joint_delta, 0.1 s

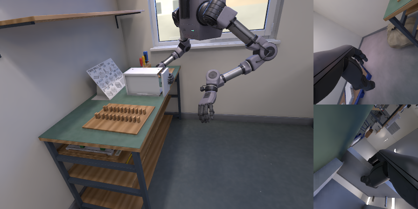R joints -29 33 93 122 -88 147, 196 -200 883, 60 80 6, -79 60 -9, 10, tips 14 34 124, 22 59 125, 5 59 125, -12 58 122, -30 57 109. L joints -52 24 122 -39 -55 60, 200 446 900, -5 40 -92, -90 -42 -13, 65, tips 15 -6 124, 24 -87 125, 5 -87 125, -14 -86 122, -36 -87 109. Torso joints 559. Base. Camera 632 1117 1417, -21 -86 -47, -95 29 -11

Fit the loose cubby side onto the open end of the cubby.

R499501498499500498490t505534483i498478489m500491496r500495498l497499500 L499500501501500500499t500500500i500500500m500500500r500500500l499500499 B500500500
